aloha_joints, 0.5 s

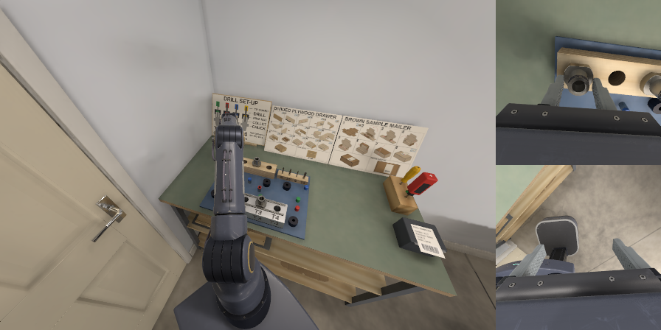R joints 9 4 14 94 -21 85 8, 391 -278 1197, 0 0 -100, 0 -100 0, 110. L joints 48 49 -20 43 5 72 -23, 383 711 953, 0 -1 -100, 61 -80 0, 46. Torso joints 581. Base. Head 54 45. Camera 21 67 1597, 42 57 -71, 80 -59 0
[0.834, 0.859, -0.350, 0.752, 0.092, 1.262, -0.393, 0.42, 0.149, 0.064, 0.242, 1.637, -0.364, 1.483, 0.133, 1.00, 0.581, 0.000, 0.000, 0.000, 0.934, 0.784]

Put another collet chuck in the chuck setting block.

[0.835, 0.864, -0.349, 0.763, 0.093, 1.240, -0.394, 0.00, 0.149, 0.064, 0.242, 1.637, -0.364, 1.483, 0.133, 1.00, 0.581, 0.000, 0.000, 0.000, 0.932, 0.783]
